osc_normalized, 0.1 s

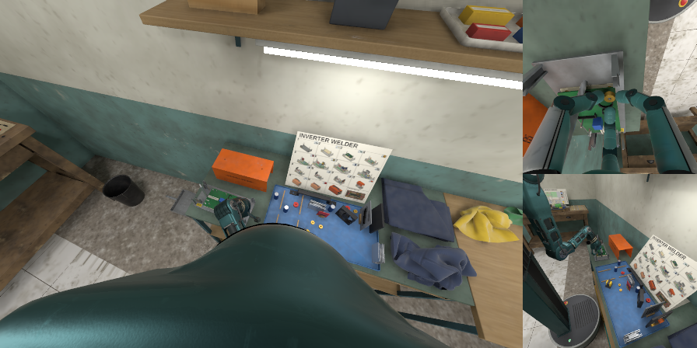R 357 191 49, 9 29 -95, -69 71 15, 22, tips 0 -19 153, 16 9 152, -17 10 153. Base. Camera 98 13 852, 53 10 -84, 19 -98 0

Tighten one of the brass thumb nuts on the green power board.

[0.000, 0.000, 0.000, 0.000, 0.000, 0.000, 0.70, 0.000, 0.000, 0.000, 0.000, 0.000, 0.000, 0.000, 0.000, 0.000, 0.000, 0.000, 0.000]
